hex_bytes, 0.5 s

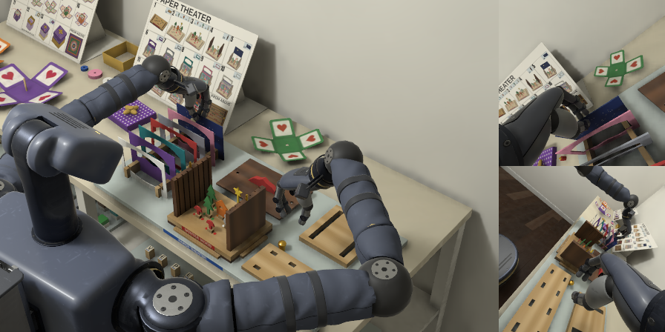R 88 1073 1175, 0 100 0, -74 0 67, 28, tips 15 25 125, 24 68 126, 6 68 125, -10 40 66, -22 39 59. L -142 1133 1640, 5 100 6, -66 8 -75, 5, tips 15 -37 125, 23 -58 125, 6 -56 126, -10 -40 66, -21 -39 59. Base. Camera 2066, 0 62 78, 100 1 0

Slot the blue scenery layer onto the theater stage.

800800800800800800B418008008008008008008008008008008008008008008008017FB7FC800800800FFF8007BE7EE8028237F68028337F1800800800800800800800800800
